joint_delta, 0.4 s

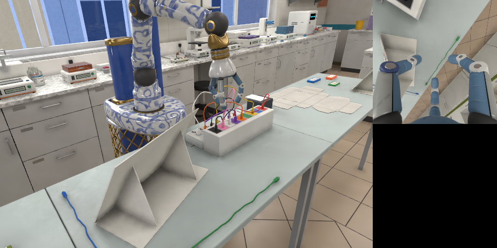R joints 33 24 45 91 -16 63 13, 555 19 303, 13 7 -99, 99 0 13, 62, tips 0 -39 147, 34 19 147, -34 20 146. Torso joints 583. Base. Camera 1071 -592 593, -70 58 -42, 65 76 -4

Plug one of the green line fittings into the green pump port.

R300626355363441466917501t500500500i500500500m500500500 B500500500
